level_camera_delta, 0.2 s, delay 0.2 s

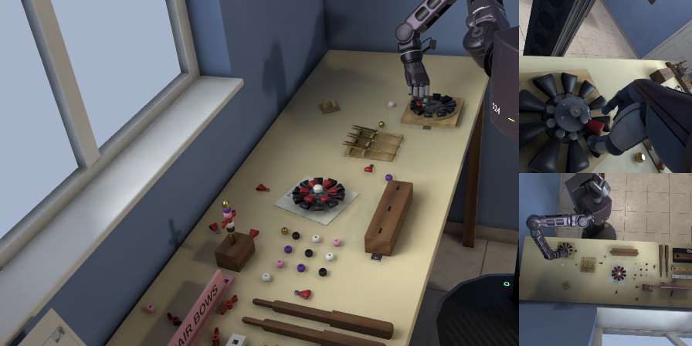R 362 967 1741, 0 100 0, 12 0 -99, 22, tips 13 15 104, 13 63 105, 6 37 62, -8 34 55, -18 33 50. Base. Camera 1021, -7 55 83, 99 13 0

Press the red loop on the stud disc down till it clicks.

R515490525519499502501t500500500i500500500m500500500r500500500l500500500
